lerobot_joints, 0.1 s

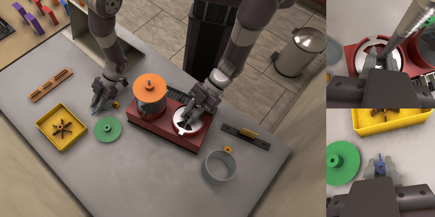R joints 28 85 45 55 0 -49 0, 437 -388 828, 62 -33 -71, -47 -88 0, 22. L joints -24 43 77 60 -10 -45 -1, 435 -7 952, 59 -39 -70, -56 -83 -1, 21. Torso joints 951. Base. Camera 756 -4 1667, -42 -12 -90, -27 96 0
{"right_j1.pos": 27.7, "right_j2.pos": 84.8, "right_j3.pos": 45.3, "right_j4.pos": 54.7, "right_j5.pos": 0.4, "right_j6.pos": -49.5, "right_j7.pos": 0.3, "right_grip.pos": 23, "left_j1.pos": -23.9, "left_j2.pos": 43.5, "left_j3.pos": 76.7, "left_j4.pos": 59.7, "left_j5.pos": -9.8, "left_j6.pos": -45.5, "left_j7.pos": -0.5, "left_grip.pos": 23, "t1.pos": 951.4, "forward.pos": 0.0, "left.pos": 0.0, "turn_left.pos": 0.0}

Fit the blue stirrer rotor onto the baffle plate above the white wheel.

{"right_j1.pos": 27.7, "right_j2.pos": 84.7, "right_j3.pos": 45.4, "right_j4.pos": 54.8, "right_j5.pos": 0.4, "right_j6.pos": -49.5, "right_j7.pos": 0.3, "right_grip.pos": 14, "left_j1.pos": -23.9, "left_j2.pos": 43.8, "left_j3.pos": 76.7, "left_j4.pos": 59.5, "left_j5.pos": -9.8, "left_j6.pos": -45.5, "left_j7.pos": -0.6, "left_grip.pos": 43, "t1.pos": 951.2, "forward.pos": 0.0, "left.pos": 0.1, "turn_left.pos": 0.0}
